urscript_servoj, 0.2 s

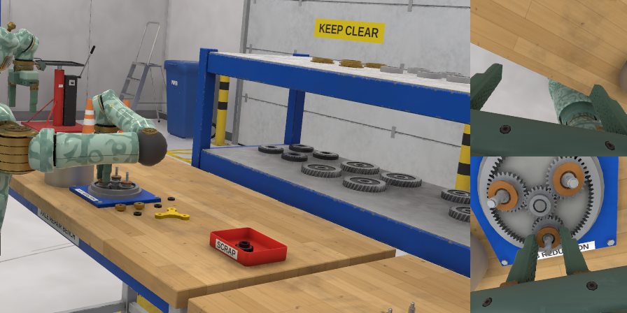R joints 109 38 -77 115 -127 127 47, 471 -140 62, -1 1 -100, -24 -97 0, 29. L joints 147 56 -107 94 164 -135 88, 510 338 198, 0 1 -100, 0 -100 -1, 110. Torso joints 176. Base. Camera -782 -1636 537, 76 62 -19, 64 -76 9
servoj([1.8948, 0.6579, -1.3498, 2.0049, -2.2225, 2.2174, 0.8202]) # right
rq_move(189) # right
servoj([2.5716, 0.9725, -1.8615, 1.6354, 2.8610, -2.3568, 1.5424]) # left
rq_move(0) # left
set_torso([0.176])
set_base([0.000, 0.000, 0.0000])

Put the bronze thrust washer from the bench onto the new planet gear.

servoj([1.8880, 0.6571, -1.3534, 2.0032, -2.2264, 2.2117, 0.8207]) # right
rq_move(254) # right
servoj([2.5706, 0.9715, -1.8614, 1.6342, 2.8605, -2.3566, 1.5417]) # left
set_base([0.000, 0.000, -0.0003])
